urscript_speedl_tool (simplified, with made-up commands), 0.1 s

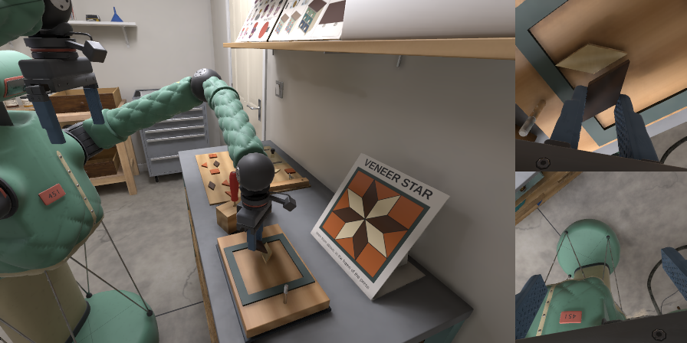R -344 143 469, 0 100 0, -2 0 -100, 110. L -5 467 506, 0 100 0, -42 0 -91, 28. Camera 553, 0 45 89, 100 0 0

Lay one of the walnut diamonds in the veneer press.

right: speedl(in_tool([0.003, -0.002, 0.001, 0.00, 0.00, 0.00]), a=5)
right: rq_move(0)
left: speedl(in_tool([0.001, 0.001, 0.037, 0.00, 0.00, 0.00]), a=5)
left: rq_move(253)
